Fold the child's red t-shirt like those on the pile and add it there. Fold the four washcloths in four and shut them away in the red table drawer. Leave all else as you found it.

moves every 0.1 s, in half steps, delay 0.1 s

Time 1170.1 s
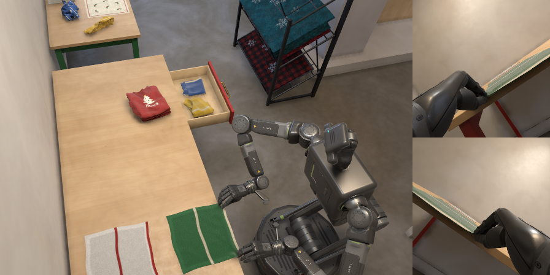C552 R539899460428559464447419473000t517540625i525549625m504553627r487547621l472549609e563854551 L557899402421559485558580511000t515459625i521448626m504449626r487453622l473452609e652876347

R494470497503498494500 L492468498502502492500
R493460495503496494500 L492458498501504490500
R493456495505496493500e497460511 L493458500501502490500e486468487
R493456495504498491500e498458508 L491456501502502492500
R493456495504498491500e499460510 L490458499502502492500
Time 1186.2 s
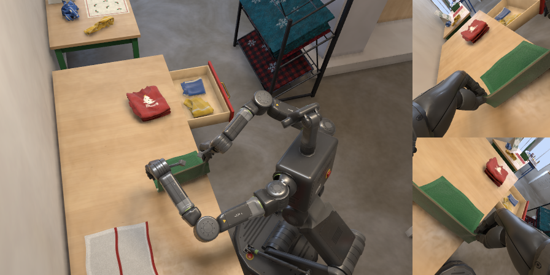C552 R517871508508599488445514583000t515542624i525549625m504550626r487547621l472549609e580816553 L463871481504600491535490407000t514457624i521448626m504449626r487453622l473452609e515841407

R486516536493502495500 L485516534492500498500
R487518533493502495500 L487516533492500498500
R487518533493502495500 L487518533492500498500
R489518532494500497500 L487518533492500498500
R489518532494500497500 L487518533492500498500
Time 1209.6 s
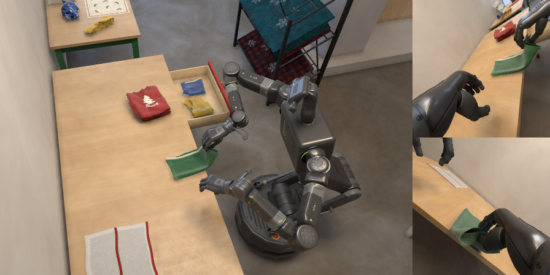C552 R519879529466593484417463459000t516542622i521558625m505557624r487554622l472555609e549835626 L523866463480597513582524448039t515480624i521426625m504426625r487425622l472423609e611844397

R465486483511500475500
R465488483512500477500
R465492483512500477500e483468463
R467494482510500478500
R466496485509500481500
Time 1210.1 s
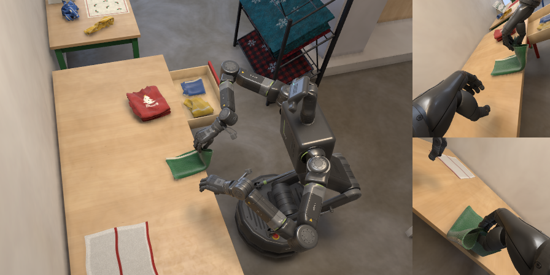C552 R511877525487599494411485456000t516542622i521558625m505557624r487554622l472555609e546828618 L523866463480597513582524448039t515480624i521426625m504426625r487425622l472423609e611845397

R466498485509500481500
R466500485509500481500
R465502483509500481500
R465504483509500481500
R466504485509500481500
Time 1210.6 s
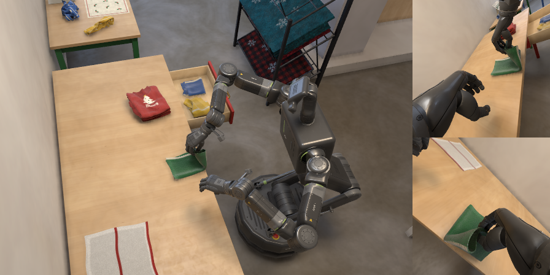C552 R503877521504600502410504456000t516542622i521557625m505557624r487554622l472555609e542826608 L523866463480597513582524448039t515480624i521426625m504426625r487425622l472423609e611845397

R467504487509500483500
R469506486509500483500
R470508485507500484500
R470510485508502486500
R471512487506502487500
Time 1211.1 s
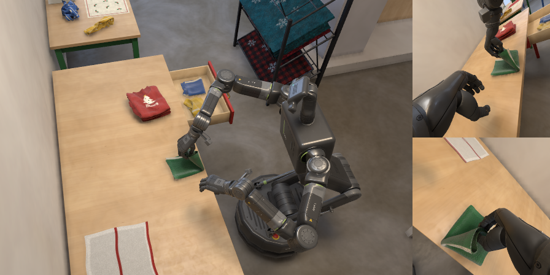C552 R495880517519598509412521457000t516542622i521557625m505557624r487554622l472555609e539827595 L523866463480597513582524448039t515480624i521426625m504426625r487425622l472423609e611845397

R472516488506500487500
R473520490506500487500
R476516491506500490500
R483512494503500494500
hold
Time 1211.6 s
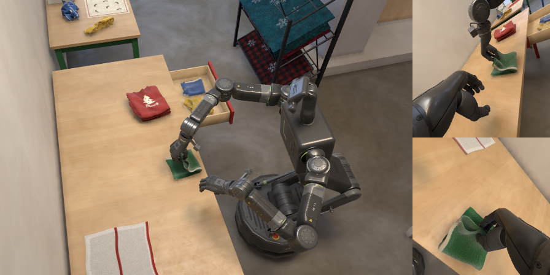C552 R489884514530594514415533459000t516542622i521557625m505557624r487554622l472555609e538830584 L523866463480597513582524448039t515480624i521426625m504426625r487425622l472423609e611845397

hold
R501498502500500500500
hold
R501498502
hold
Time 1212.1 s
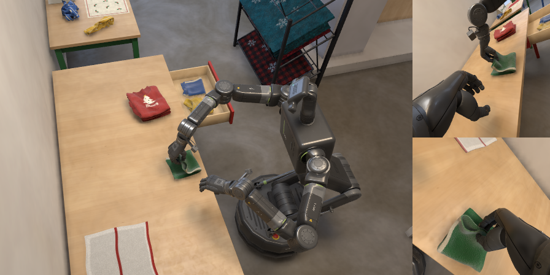C552 R488885514531594515416534459000t516542622i521557625m505557624r487554622l472555609e538831583 L523866463480597513582524448039t515480624i521426625m504426625r487425622l472423609e611845397

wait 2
R501498502
R497506499501500497500
R492514498502502496500
R491520496503502494500
R488520495503502494500
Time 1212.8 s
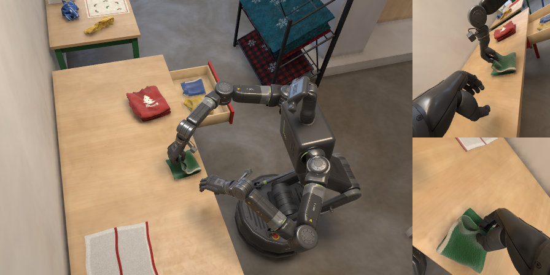C552 R487886514532594515416535459000t516542622i521557625m505557624r487554622l472555609e538831581 L523866463480597513582524448039t515480624i521426625m504426625r487425622l472423609e611845397

R488520495503500494500
R489520497502500496500
R489518497502500496500
R489518497502502496500
R495512499
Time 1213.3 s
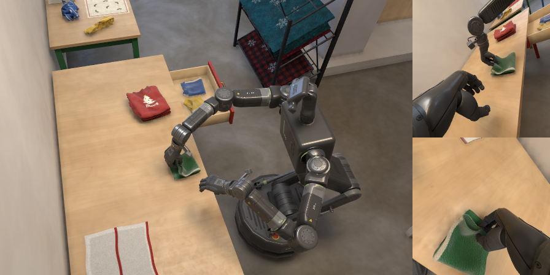C552 R484892512537591518418541461000t516542622i521557625m505557624r487554622l472555609e538835571 L523866463480597513582524448039t515480624i521426625m504426625r487425622l472423609e611845397

R500504500
hold
hold
R502496503500500500500
R501498502t501513495i499491497
R500498500t501511496i499492497m500498499
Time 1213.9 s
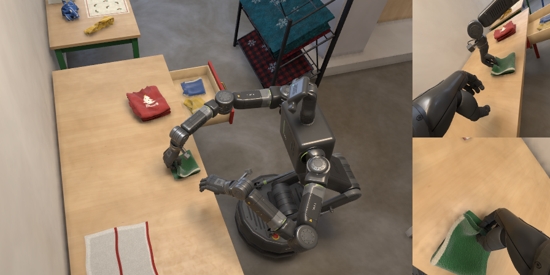C552 R483893512538591518418542462000t516542622i521557625m505557624r487554622l472555609e539836571 L523866463480597513582524448039t515480624i521426625m504426625r487425622l472423609e611844397

R498498501498500501500t501510497i499493498
R498496501t500506498i499495498m500499500r500501500l500502500
R496496500499500503500t500497501i500500499m499502501r500505500l500505500
R497494499499500503500t499489502i500505500m499506501r500508499l499509500
R497494499498500504500t499491502i500502501m500503501r500506500l500506500
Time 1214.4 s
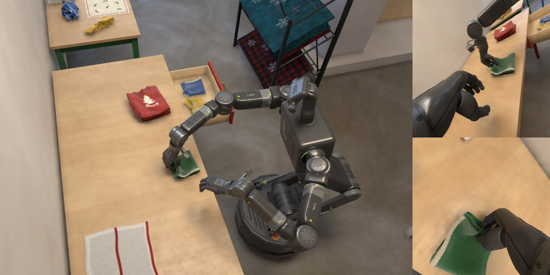C552 R482893511537591517417541461005t515539623i521559624m504559625r487558622l472560609e539836570 L523866463480597513582524448039t515480624i521426625m504426625r487425622l472423609e611845397

R497494499t500487501i500508501m500507500r500509500l500507500
R496494500499500503500t500496500i500502500m500502500r500503500l500502500
R495494499499500503500t500493500i500506500m500506500r500507500l500507500
R496494498t500499500i500501500m500501500r500501500l500502500
R497494499499500503500t500494500i500506500m500506500r500506500l500507500
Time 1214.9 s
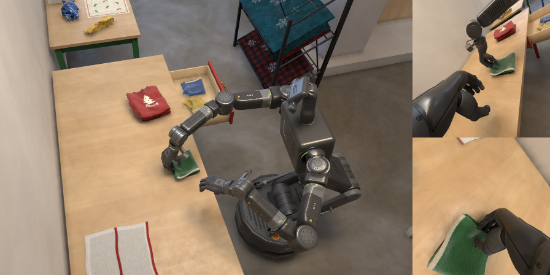C552 R480892510535592516416539461024t515527624i521566626m504566625r487567622l472569610e539836569 L523866463480597513582524448039t515480624i521426625m504426625r487425622l472423609e611845397

R496494500498500504500t500499500i500501500m500502500r500501500l500501500
R496492500498500504500t500493500i500507500m500507500r500507500l500506500e501492497
R495492499496500505500t500498500i500502500m500502500r500502500l500501500
R495490499497500506500t500493500i500507500m500506500r500507500l500507500
R495492499497500506500t500498500i500501500m500501500r500501500l500502500
